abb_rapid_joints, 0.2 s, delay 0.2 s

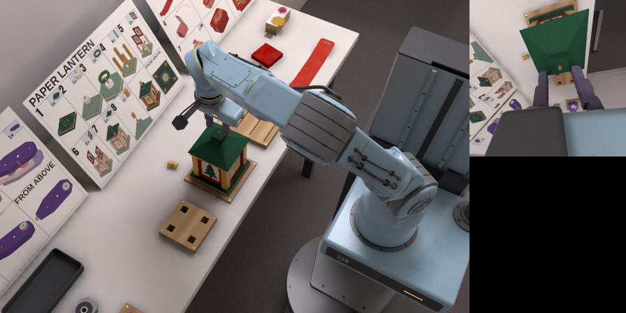R joints 31 37 -72 107 17 76 43, 138 -446 1050, -1 -1 -100, 2 100 -1, 34. Torso joints 520. Camera 749 -24 1989, -49 -29 -82, -51 86 0
MoveAbsJ [31.0,36.6,-71.5,107.4,16.8,76.3,43.1], vmax, fine, tool0;
g_MoveTo 34.4;
Set_torso [520.2];

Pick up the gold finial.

MoveAbsJ [35.8,49.9,-76.0,91.3,16.1,94.6,68.7], vmax, fine, tool0;
g_MoveTo 29.8;
